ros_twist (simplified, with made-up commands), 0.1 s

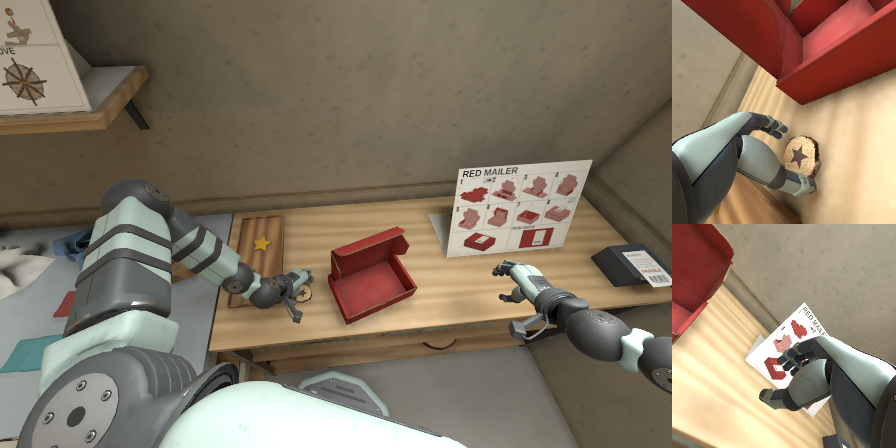R 440 -293 990, 25 6 -97, 94 22 26, 40, tips 13 13 105, 18 66 106, 3 66 105, -10 66 102. L 379 190 805, 0 -1 -100, -97 26 0, 70, tips 13 2 105, 20 -81 105, 5 -81 105, -8 -34 55. Base. Head 14 53. Camera 126 18 1525, 58 15 -80, 25 -97 0

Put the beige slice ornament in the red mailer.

right_twist: {linear: {x: 0.000, y: 0.000, z: 0.000}, angular: {x: 0.00, y: 0.00, z: 0.00}}
right_gripper: {position: 0.040}
right_thumb: {thumb_x: 0.000, thumb_y: 0.000, thumb_z: 0.000}
right_index: {index_x: 0.000, index_y: 0.000, index_z: 0.000}
right_middle: {middle_x: 0.000, middle_y: 0.000, middle_z: 0.000}
right_ring: {ring_x: 0.000, ring_y: 0.000, ring_z: 0.000}
left_twist: {linear: {x: -0.005, y: 0.000, z: -0.020}, angular: {x: 0.00, y: 0.00, z: 0.00}}
left_gripper: {position: 0.070}
left_thumb: {thumb_x: 0.000, thumb_y: 0.000, thumb_z: 0.000}
left_index: {index_x: 0.000, index_y: 0.000, index_z: 0.000}
left_middle: {middle_x: 0.000, middle_y: 0.000, middle_z: 0.000}
left_ring: {ring_x: 0.000, ring_y: 0.000, ring_z: 0.000}
cmd_vel: {linear: {x: 0.000, y: 0.000}, angular: {z: 0.00}}
head: {pan: 0.00, tilt: 0.00}
